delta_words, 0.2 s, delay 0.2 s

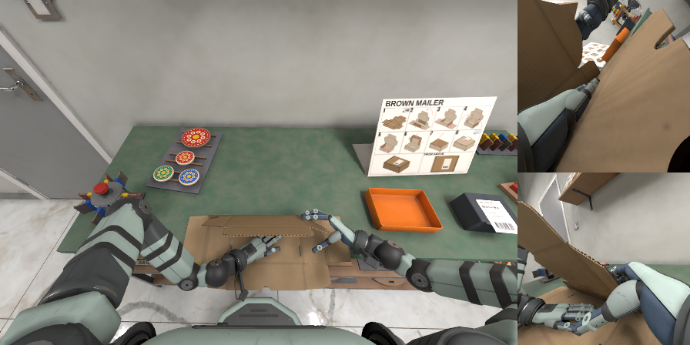R 148 563 221, -92 39 -8, -21 -30 93, 81, tips 13 -11 103, 17 80 106, 3 89 106, -10 90 102. L 21 715 215, 35 90 28, -69 44 -57, 25, tips 47 -87 63, 23 -121 81, 4 -129 85, -15 -122 82. Base. Head 0 52. Camera 1470, 0 79 61, 100 0 0

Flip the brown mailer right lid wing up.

R right 2 down 26 near 25 tipaway 8 ccw 4t500500500i500499500m500500500r500500500 L left 1 down 13 near 1 tipaway 0 close 15t500501501i500505505m501506506r500504504 B500500500 E500499
